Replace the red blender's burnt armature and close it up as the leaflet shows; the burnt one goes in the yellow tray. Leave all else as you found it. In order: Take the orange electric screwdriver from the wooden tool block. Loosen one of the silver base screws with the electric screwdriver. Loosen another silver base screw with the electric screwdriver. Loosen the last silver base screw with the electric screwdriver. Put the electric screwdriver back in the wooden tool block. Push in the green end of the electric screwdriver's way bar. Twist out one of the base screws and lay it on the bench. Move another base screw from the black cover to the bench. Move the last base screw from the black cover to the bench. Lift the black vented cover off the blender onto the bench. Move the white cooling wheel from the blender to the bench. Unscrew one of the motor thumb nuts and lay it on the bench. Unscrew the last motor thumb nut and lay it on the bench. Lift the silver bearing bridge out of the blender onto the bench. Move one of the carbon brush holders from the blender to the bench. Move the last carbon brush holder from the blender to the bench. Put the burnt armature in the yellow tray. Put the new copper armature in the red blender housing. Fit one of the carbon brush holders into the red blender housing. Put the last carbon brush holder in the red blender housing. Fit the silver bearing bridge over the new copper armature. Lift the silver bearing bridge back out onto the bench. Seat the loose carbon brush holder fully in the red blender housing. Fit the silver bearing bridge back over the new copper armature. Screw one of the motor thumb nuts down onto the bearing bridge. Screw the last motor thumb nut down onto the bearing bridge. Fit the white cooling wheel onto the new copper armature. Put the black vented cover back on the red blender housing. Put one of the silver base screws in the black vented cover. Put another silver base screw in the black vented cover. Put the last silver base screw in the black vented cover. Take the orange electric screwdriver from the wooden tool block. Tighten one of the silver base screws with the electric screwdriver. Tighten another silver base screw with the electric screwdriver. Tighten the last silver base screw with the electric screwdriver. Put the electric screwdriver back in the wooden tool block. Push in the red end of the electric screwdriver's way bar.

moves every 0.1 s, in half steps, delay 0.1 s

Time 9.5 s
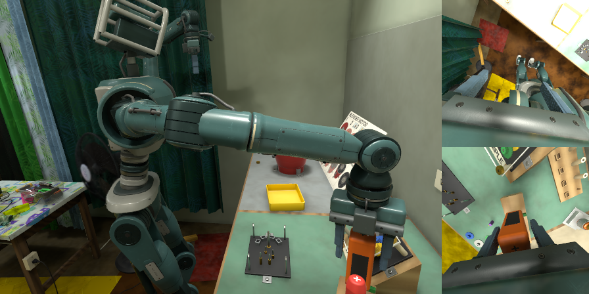C518 R559599347500600500586500449062e487528356 L472512543500600501513501401110e415480586

hold
hold
R500500500500500500460
R500500500500500500460
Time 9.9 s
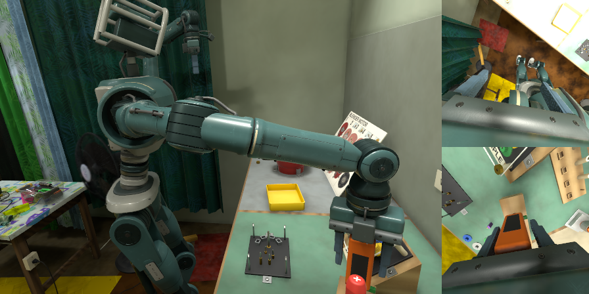C518 R559602347500600500586500449061e487529357 L472512543500600501513501401110e415479586

R500500500500500500460
R500498500500500500460
R499500498500500500460
R500500500500500500490
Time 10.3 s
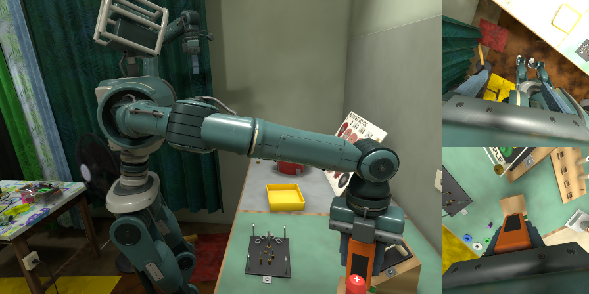C518 R559602347500600500586500449042e487529357 L472512543500600501513501401110e415480586

R500500500500500500490
R500500500500500500490
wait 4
R500472500
R500444500
R500422500
